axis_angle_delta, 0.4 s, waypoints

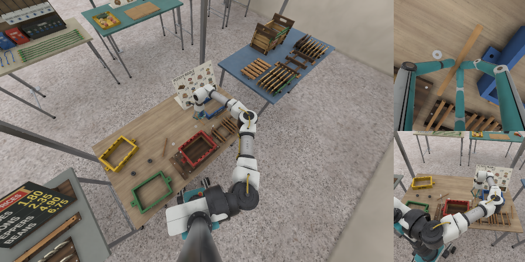R 679 -194 68, 0 1 -100, 40 -91 -1, 8, tips 0 -16 199, 6 5 199, -5 5 199. Base. Camera 99 -23 1053, 42 -11 -90, -26 -97 0

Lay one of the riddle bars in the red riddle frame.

position: -11.5 5.1 8.4; rotation: 0.86 0.47 0.22 5.3; gripper: 0.0; thumb: 0.0 0.5 -0.1; index: -0.3 -0.3 -0.1; middle: 0.3 -0.4 -0.1
base: 0.0 0.0 0.0
